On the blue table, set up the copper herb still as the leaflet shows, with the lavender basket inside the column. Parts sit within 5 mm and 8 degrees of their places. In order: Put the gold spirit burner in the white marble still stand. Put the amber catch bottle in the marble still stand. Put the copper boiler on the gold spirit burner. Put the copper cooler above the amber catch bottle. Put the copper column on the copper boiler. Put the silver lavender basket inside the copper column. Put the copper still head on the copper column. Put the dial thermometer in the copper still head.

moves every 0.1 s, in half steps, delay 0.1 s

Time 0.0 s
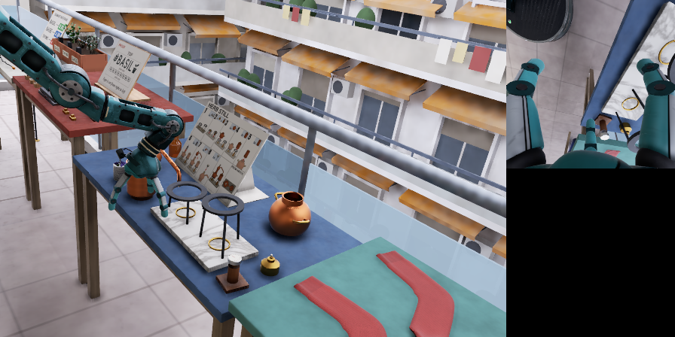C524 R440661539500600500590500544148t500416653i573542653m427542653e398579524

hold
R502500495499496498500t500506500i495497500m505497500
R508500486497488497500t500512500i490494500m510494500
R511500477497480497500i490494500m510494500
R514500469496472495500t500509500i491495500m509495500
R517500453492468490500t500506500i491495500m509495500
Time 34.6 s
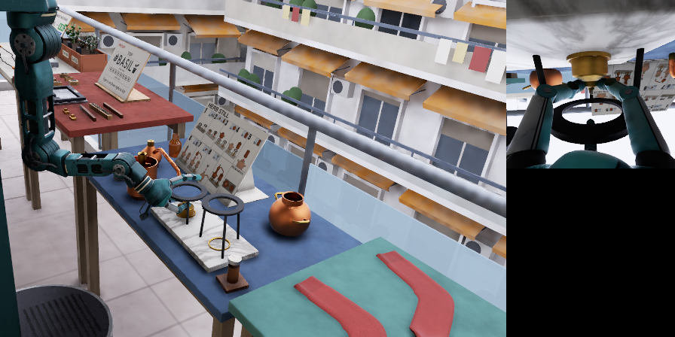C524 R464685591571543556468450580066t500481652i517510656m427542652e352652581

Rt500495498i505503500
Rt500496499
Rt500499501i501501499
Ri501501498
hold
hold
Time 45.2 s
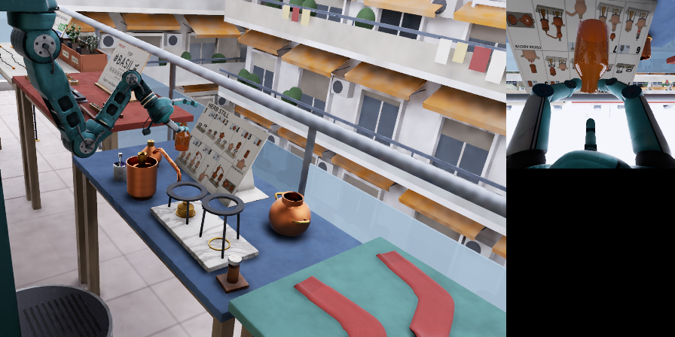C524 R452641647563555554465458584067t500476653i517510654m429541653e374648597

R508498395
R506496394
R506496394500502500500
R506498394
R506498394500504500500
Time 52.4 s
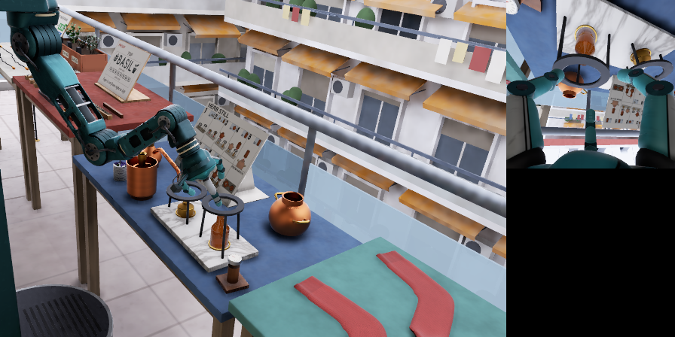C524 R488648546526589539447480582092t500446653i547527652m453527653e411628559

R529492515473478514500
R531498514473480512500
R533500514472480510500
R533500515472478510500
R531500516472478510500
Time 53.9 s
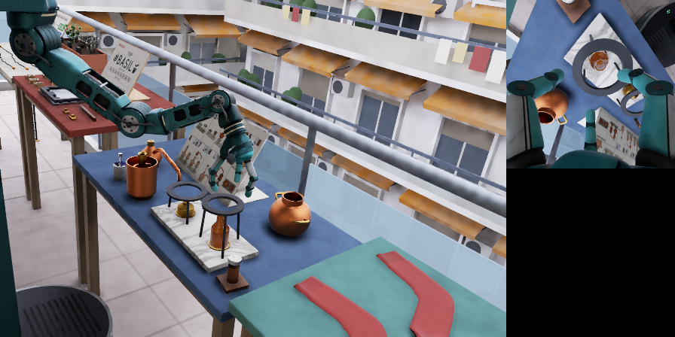C524 R502648551500600500422500563092t500446653i547527652m453527653e427612571

R501502502 B525500500
B537500500
B548500500
B556500500
B562500500
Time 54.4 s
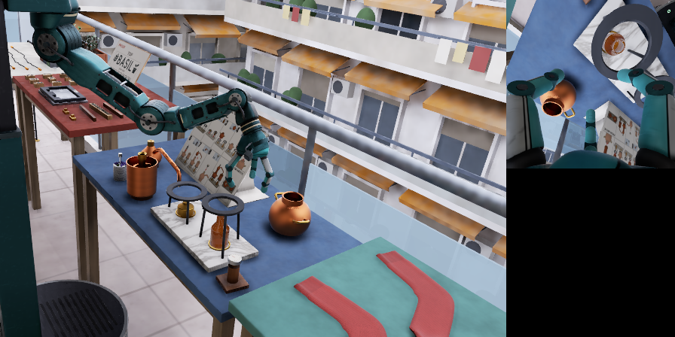C524 R519648565500600500422500563092t500446653i547527652m453527653e444613584

B563500500
B563500501
B559500501
B553500501
B544500500
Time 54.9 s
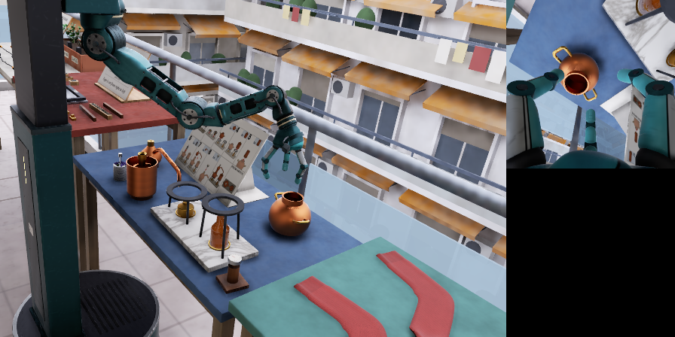C524 R545648585500600500422500563092t500446653i547527652m453527653e469612605

B533500500
B521500500
hold
hold
hold
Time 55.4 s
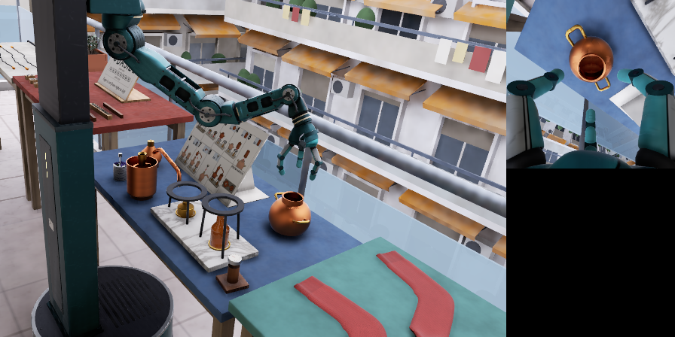C524 R552648591500600500422500563092t500446653i547527652m453527653e477612611

hold
hold
R503504503
R500520500
R499538498
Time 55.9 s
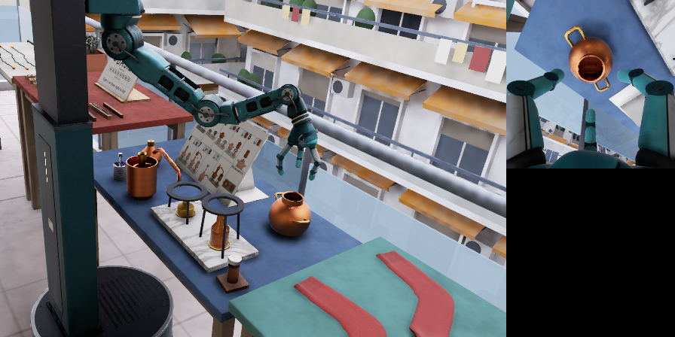C524 R552650591500600500422500563092t500446653i547527652m453527653e476613611

R501550497
R502556499500502500500
R503550501
R501536502
R500518500
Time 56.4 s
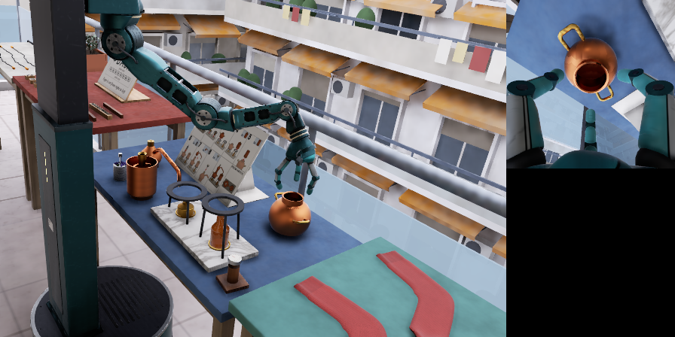C524 R553662591500600500423500564092t500446653i547527652m453527653e474616611

hold
hold
R500500500
hold
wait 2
R497522499i499499501
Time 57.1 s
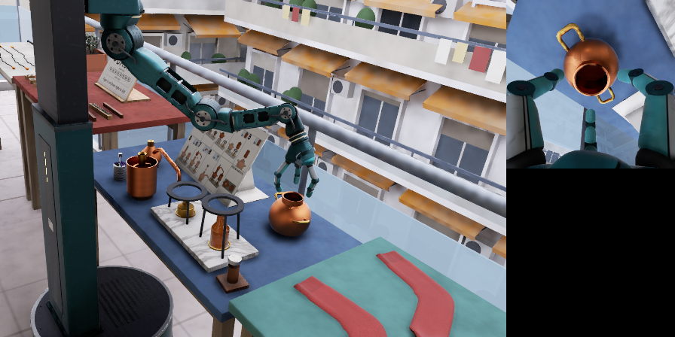C524 R552663591500600500423500564092t500446653i547527652m453527653e474616611

R497542499500502500500t500504499i494497500m505497499
R497546499t500502499i498499500m501499499
R500536500t500502500i497498500m503498500
R500520500i501500500m499500500
hold
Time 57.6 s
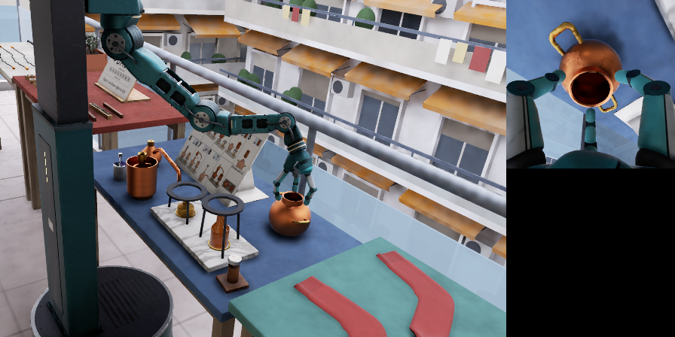C524 R552673591500600500423500564086t500448653i544525652m456525652e473617611

hold
Rt500503500i497498500m503498500
Rt500508499i492496500m508496500
Rt500512499i490494500m510494500
Rt500512500i490494500m510494500
Rt500502500i496498500m504498500
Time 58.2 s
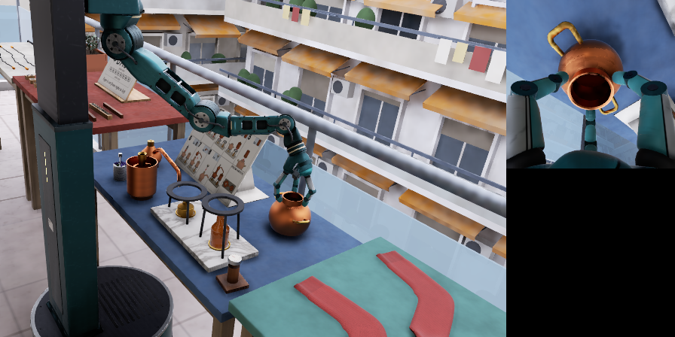C524 R552673591500600500423500564072t500456652i538522652m461522652e473617611

Rt500511497i484491495m516491495
Rt500522493i471483489m529483489
Rt500527491i466480485m535480485
R500496500
R500478500
R499456503
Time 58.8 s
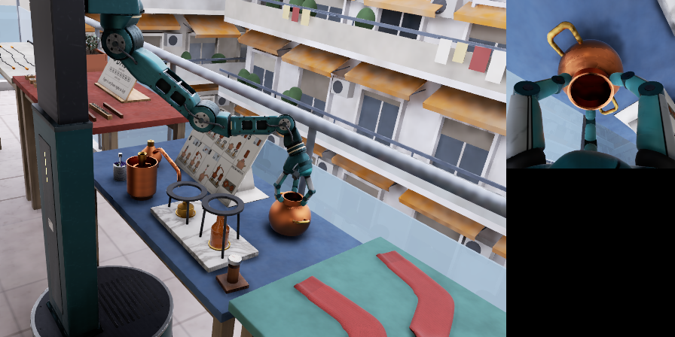C524 R552672591499600500423499564068t500458652i536521652m463521652e473618611

R498428513500498500500
R494408525500496500500
R493396532500496500500
R492394537500494500500
R493394539500494500500
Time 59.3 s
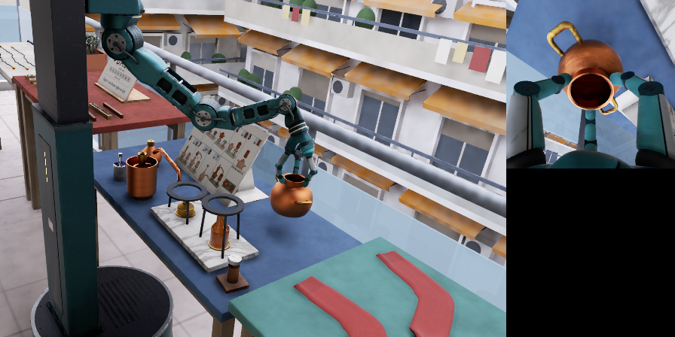C524 R551652596500600500422500562068t500458652i536521652m463521652e475615614

R493392539498494501500
R491394539
R490398538500496500500
R492406535501494502500
R493420528501496502500
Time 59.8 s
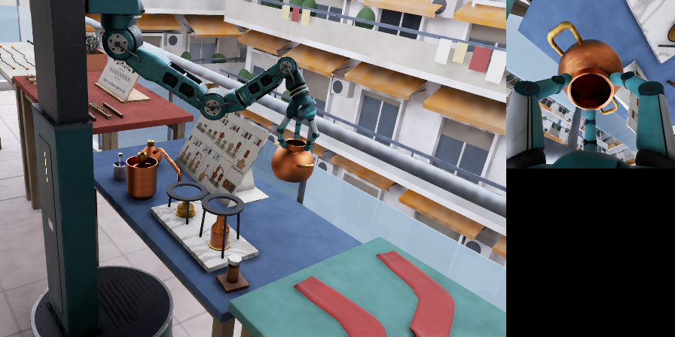C524 R549625606500600499419500558068t500458652i536521652m463521652e482605619

R495440521500498500500
R495456515500498500500
R496474508
R499488503
hold
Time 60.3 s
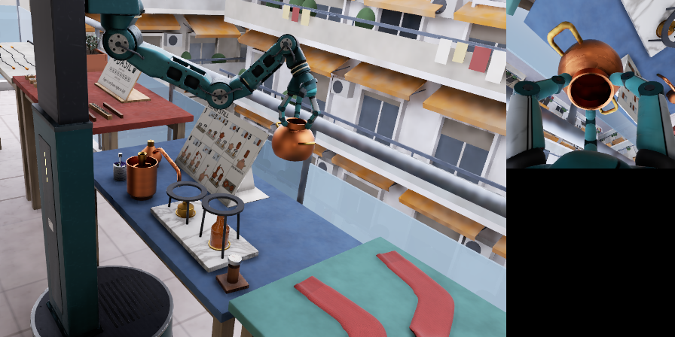C524 R548614611499600499418500557068t500458652i536521652m463521652e484599621

hold
hold
B494500500
B485500500
B473500500
B463500500
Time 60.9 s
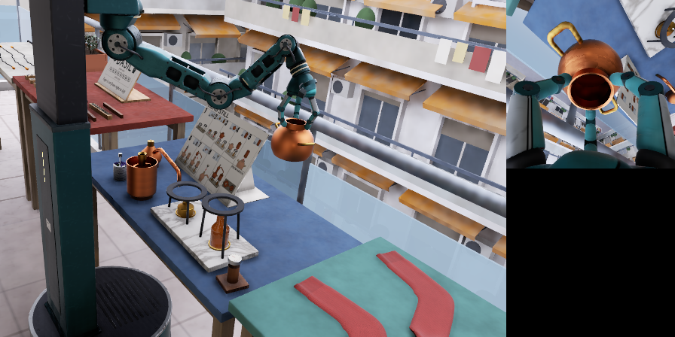C524 R546614609499600499418500557068t500458652i536521652m463521652e479599617

B454500500
B447500500
B441500500
B436500500
B433500500
